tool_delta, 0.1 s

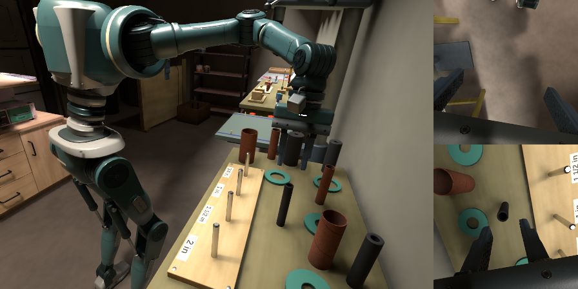R 178 235 432, -5 99 -13, -95 0 31, 38. L -258 167 1060, 0 100 0, -81 0 59, 110. Base. Camera 408, 2 43 90, 100 -6 0

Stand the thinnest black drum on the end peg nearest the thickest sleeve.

R504495525 L500500500 B500500500
